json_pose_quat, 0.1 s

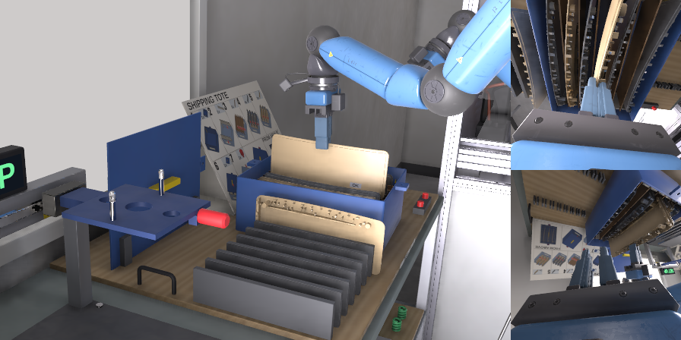R 538 -121 307, 41 52 -75, -79 61 0, 16. L 573 147 214, -7 -1 -100, 25 -97 -1, 3. Base. Camera -178 1218 549, 64 -71 -30, -74 -67 3
{"right": {"position": [0.538, -0.121, 0.307], "rotation": [0.318, -0.415, 0.838, 0.155], "gripper": 0.016}, "left": {"position": [0.573, 0.147, 0.214], "rotation": [0.000, 0.992, 0.124, -0.037], "gripper": 0.003}, "base": [0.000, 0.000, 0.000]}

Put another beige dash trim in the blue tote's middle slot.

{"right": {"position": [0.537, -0.121, 0.307]}, "left": {"position": [0.574, 0.147, 0.180], "gripper": 0.000}}
